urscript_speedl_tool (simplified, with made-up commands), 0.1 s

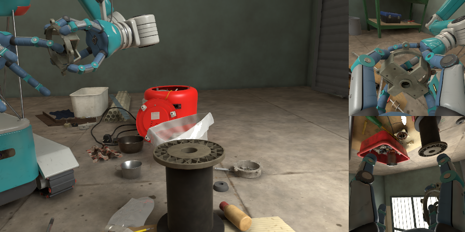R -265 41 522, 80 55 -25, 60 -66 45, 126, tips 0 -73 123, 72 0 123, 0 74 122, -72 0 123. L -220 -11 569, -69 16 -71, -51 -80 31, 78, tips 0 44 122, 46 0 123, 0 -48 123, -46 0 123. Camera 413, -1 23 97, 100 3 0

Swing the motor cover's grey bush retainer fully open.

right: speedl(in_tool([0.029, -0.002, -0.016, 0.00, 0.00, 0.00]), a=5)
right: rq_move(20)
right: set_thumb([0.000, 0.000, 0.000])
right: set_index([0.000, 0.000, 0.000])
right: set_middle([0.000, 0.000, 0.000])
right: set_ring([0.000, 0.000, 0.000])
left: speedl(in_tool([0.000, 0.000, 0.000, 0.00, 0.00, 0.00]), a=5)
left: rq_move(127)
left: set_thumb([0.000, 0.000, 0.000])
left: set_index([0.000, 0.000, 0.000])
left: set_middle([0.000, 0.000, 0.000])
left: set_ring([0.000, 0.000, 0.000])
